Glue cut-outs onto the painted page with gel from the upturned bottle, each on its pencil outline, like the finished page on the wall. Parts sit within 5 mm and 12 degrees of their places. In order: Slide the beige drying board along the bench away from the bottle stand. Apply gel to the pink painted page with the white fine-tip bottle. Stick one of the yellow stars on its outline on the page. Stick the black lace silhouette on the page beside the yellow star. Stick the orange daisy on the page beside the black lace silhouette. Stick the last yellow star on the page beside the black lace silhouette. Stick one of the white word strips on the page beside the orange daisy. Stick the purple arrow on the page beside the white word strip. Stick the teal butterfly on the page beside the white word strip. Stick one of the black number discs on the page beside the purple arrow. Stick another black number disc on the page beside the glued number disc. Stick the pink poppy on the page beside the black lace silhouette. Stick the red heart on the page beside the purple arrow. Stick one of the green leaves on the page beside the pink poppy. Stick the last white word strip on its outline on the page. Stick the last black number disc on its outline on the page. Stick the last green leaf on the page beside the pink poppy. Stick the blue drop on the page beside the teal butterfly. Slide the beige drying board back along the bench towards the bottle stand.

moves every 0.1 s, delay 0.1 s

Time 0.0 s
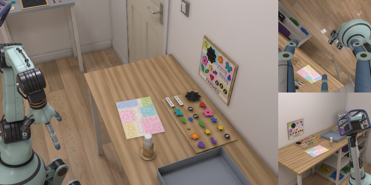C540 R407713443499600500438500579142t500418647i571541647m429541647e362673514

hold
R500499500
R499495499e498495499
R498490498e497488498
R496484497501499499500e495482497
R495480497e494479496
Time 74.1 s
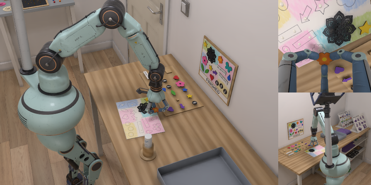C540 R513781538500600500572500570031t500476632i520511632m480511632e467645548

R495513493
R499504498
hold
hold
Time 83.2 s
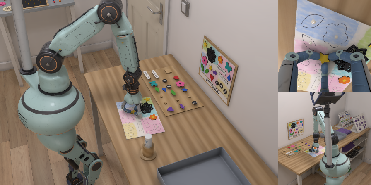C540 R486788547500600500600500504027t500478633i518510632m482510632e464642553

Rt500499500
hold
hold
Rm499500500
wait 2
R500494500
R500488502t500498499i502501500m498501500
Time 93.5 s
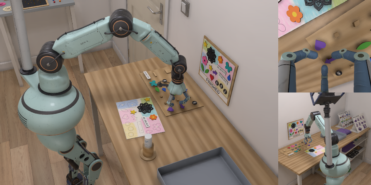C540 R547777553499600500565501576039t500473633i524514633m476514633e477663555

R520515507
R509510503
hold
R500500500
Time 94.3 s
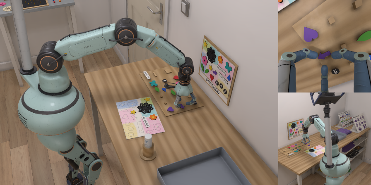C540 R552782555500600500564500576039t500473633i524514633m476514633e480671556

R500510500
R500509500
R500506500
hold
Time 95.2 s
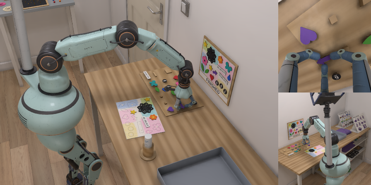C540 R552785555500600500564500577026t500480634i520511634m482511634e481673556

Rt500500497i496498496m503498496
Rt500500496
Rt500501498i497499497m503499497
Ri497499498m502500499
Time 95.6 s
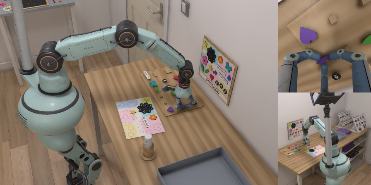C540 R552785555500600500564500577027t500479632i519511632m482510631e481673556

hold
hold
R500495500t500501500i499499499m500500501
R498489499
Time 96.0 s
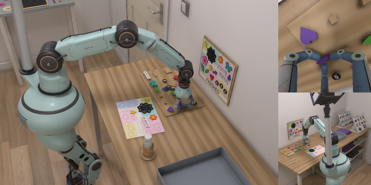C540 R552785555500600500564500577027t500479632i519511632m482510632e481673556

R488482496500499500500
R474480493500498500500t500502500i497498499m502499499
R461484489500496500500m503498498
R452491486500495500500
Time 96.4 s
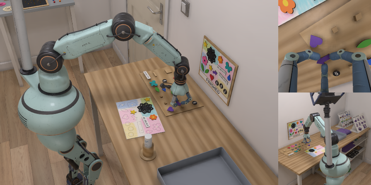C540 R542778552500600500561500579027t500479633i519511632m482510632e475659555

R449496485500494501500t500502499
R448498485500493501500t500503498i497497498
R448500485500493501500i496497498
R448501485500493501500
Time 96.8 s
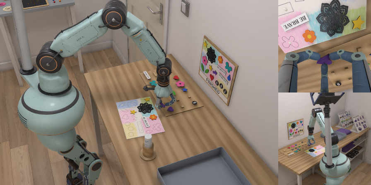C540 R519776546501600500553500585027t500479633i519511632m482510632e467645552

R447503485500493501500
R448505485499493501500
R451508485499494501500t500502499i498498498m501499500
R456510487500496500500
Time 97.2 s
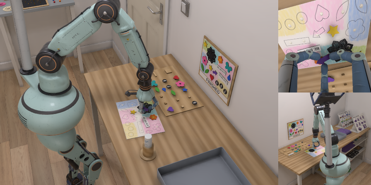C540 R497779540500600500544500590027t500479633i519511632m482510632e461637549

R467514490500498500500i498497498
R480515494
R490511497
R497504499500500501500
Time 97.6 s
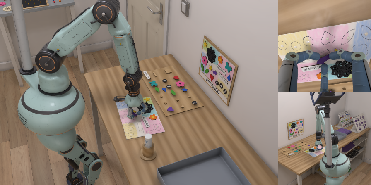C540 R487784537501600500542500591027t500479633i520510632m481510632e462639546

hold
hold
R501505500500498500500
R502509500500496500500
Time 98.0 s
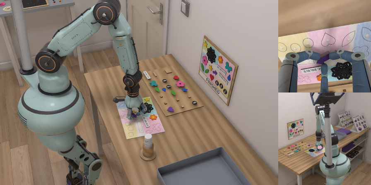C540 R486785537500600500541500591027t500479633i520510632m481510632e462639546

R502509500500496500500
R501506500i498499499
R500503500t500501500i499500500m501500500
Rt500499500i501501500m499501500
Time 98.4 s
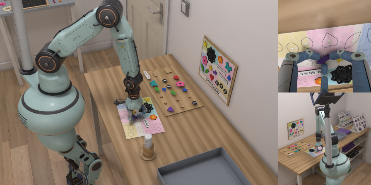C540 R487788537500600500538500592027t500479633i520510632m481510632e464642546

Rt500496500i503502500m497502500
Ri504502500m496502500
Rt500496500i502501500
Ri501501500
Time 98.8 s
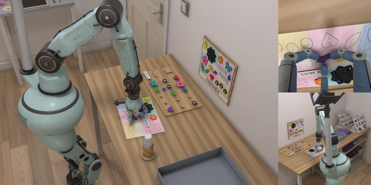C540 R487788537500600500538500592035t500475633i523512632m478512633e464642546

hold
Ri500501500m500501500
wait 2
R500494500
R501488502t500494500i505503501m495503500
R504483511500499500500
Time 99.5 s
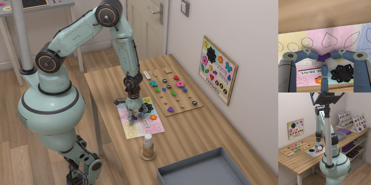C540 R487785538500600500538500592038t500473633i523513632m477513633e463640546

R508481522500498500500i504503500
R513483534500497500500
R516488542500496500500
R517492546500496500500
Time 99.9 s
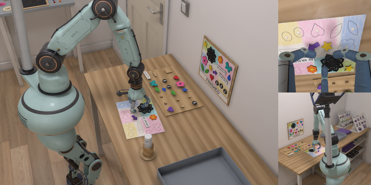C540 R492778551500600500534500594047t500468633i527516632m473516633e459636555

R517494547500495500500
R517495547501495500500
R517496547501495500500
R518497547501495500500
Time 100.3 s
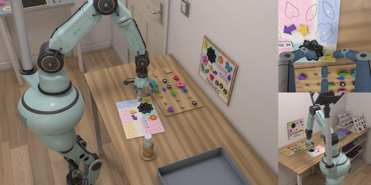C540 R500776571500600499528501596048t500468633i527516632m473516633e459637567

R518498546501495500500
R517500547501495500500
R517502547500495500500
R516505543500496500500
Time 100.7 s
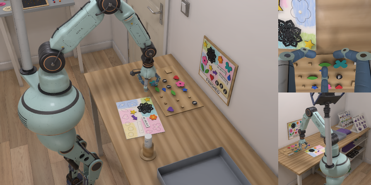C540 R508776591500600499520501598048t500468633i527516632m473516633e460642577

R514508538501497500500
R510512528
R506513517
R503509507
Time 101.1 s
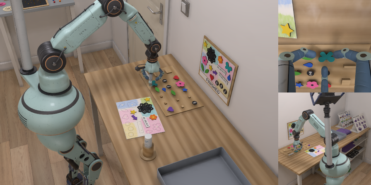C540 R513780603499600500518501598048t500468633i527516632m473516633e463648583

R501503502
R500500500
hold
hold
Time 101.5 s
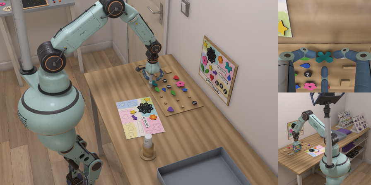C540 R513781604500600500518500598048t500468633i527516632m473516633e464650584

hold
R500505499
R500509499500499500500
R500510499
R500508500
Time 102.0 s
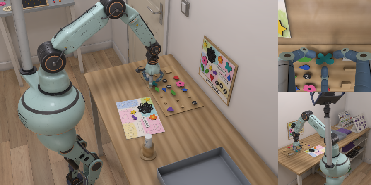C540 R513784604500600500517500599048t500468633i527516632m473516633e465652585

R500506500
hold
hold
Rt500505500i495497500m505497500
Rt500511500i490494500m510494500
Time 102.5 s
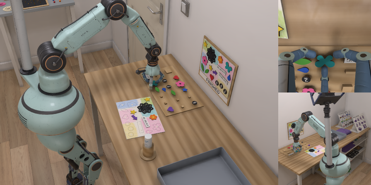C540 R513786604500600500517500599047t500468633i527516632m473516633e465653585

Ri490494500m510494500
Rt500502499i499500499m501499499
R500501500t500502498i498499497m503498497
Rt500503497i497498497m504498496
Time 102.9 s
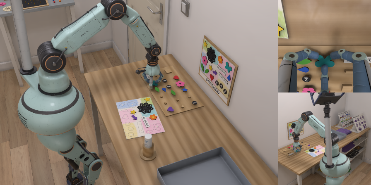C540 R513785604500600500517500599034t500475633i521512633m478513633e465653585

Rt500502499i498499499m503498498
Rm501499499
Ri498499499
hold
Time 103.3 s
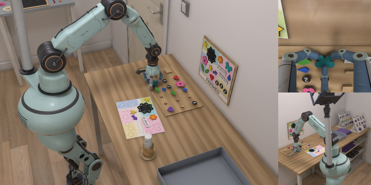C540 R513785604500600500517500599034t500475632i522513632m479512632e465653585

hold
R500495500
R500489498
R501483488500501500500
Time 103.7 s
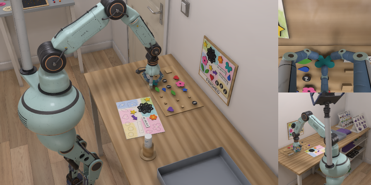C540 R513783604500600500517500599034t500475632i522513632m478512632e465652584

R501482476500502500500
R501485463500504500500
R501491454500505500500
R502495450500506500500
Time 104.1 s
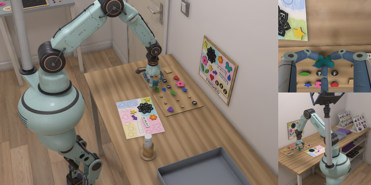C540 R513777589500600500522500598034t500475632i522513632m478512632e463645576

R501497449499507500500
R501499450499507500500
R501500450500507500500
R501501449500508500500
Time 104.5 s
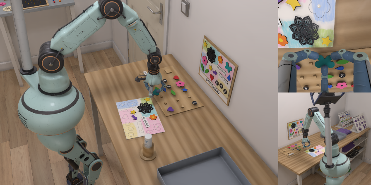C540 R513776567500600501532499595034t500475632i522513632m478512632e464642564

R502501450499508500500
R502502450499507500500
R501503450499507500500
R501504449499507500500
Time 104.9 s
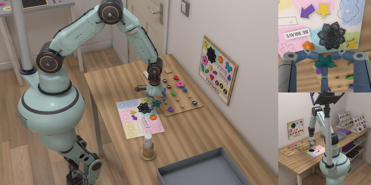C540 R514777545500600500543500590034t500475632i522513632m478512632e465643551

R501505450500506500500
R501507454500505500500
R501510459499504500500i499498499m501500500
R501513470
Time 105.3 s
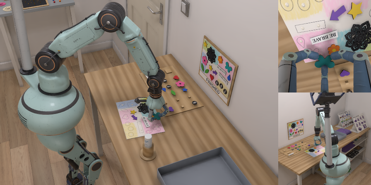C540 R514780525500600501550500587034t500475632i522513632m478512632e467646540

R500514481
R500509491
hold
hold
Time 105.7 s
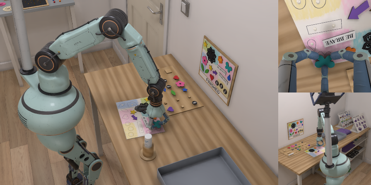C540 R514784520500600500550500587034t500475632i522513632m479513632e469649536

hold
R500505500
R500509500500501500500
R500509500
